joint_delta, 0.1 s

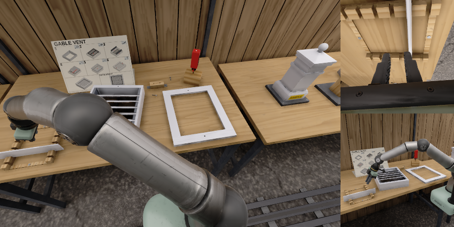R joints -58 50 -2 67 15 36 137, 433 647 131, 15 46 -87, -99 5 -15, 22. Torso joints 510. Base. Camera 7 137 696, 62 -10 -78, -17 -99 0

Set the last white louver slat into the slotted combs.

R507597533336528586505500 B500500500
